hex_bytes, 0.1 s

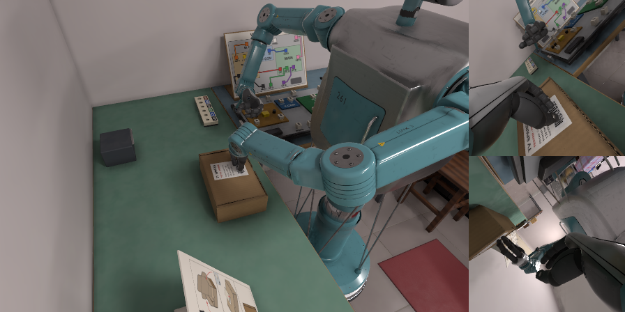R 41 545 831, -49 -19 -85, 86 1 -50, 15, tips 15 32 125, 21 62 125, 4 61 125. L 23 639 660, 0 100 0, 25 0 -97, 13, tips 17 -33 125, 21 -61 126, 4 -61 126. Base. Camera 728, 1 67 74, 100 -1 0

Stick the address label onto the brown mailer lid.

800800800800800800D9A8008008008008008008008008007868097FC800800800D64800800800800800800800800800800800800
